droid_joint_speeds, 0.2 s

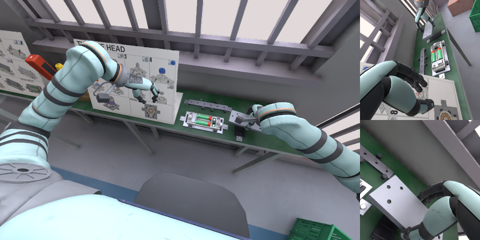R joints 41 48 -43 128 63 -119 113, 454 -170 849, 0 0 -100, 99 -15 -1, 54, tips 13 5 105, 20 71 105, 6 72 106. L joints 28 59 -6 130 110 -97 21, 402 214 943, 0 -1 -100, -50 86 -1, 23, tips 13 -22 104, 20 -57 105, 6 -57 105. Torso joints 218. Base. Head 14 52. Camera 144 19 1323, 47 15 -87, 24 -97 -4

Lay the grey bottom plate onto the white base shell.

[0.36, -0.77, -0.37, -0.25, 0.06, -0.60, 0.36, 0.51, 0.000, 0.000, 0.000, 0.000, 0.000, 0.000, 0.000, 0.000, 0.000, 0.00, 0.00, 0.00, 0.00, 0.00, 0.00, 0.00, 0.72, 0.000, 0.000, 0.000, 0.000, 0.000, 0.000, 0.000, 0.000, 0.000, 0.000, 0.000, 0.000, 0.00, 0.00, 0.00]
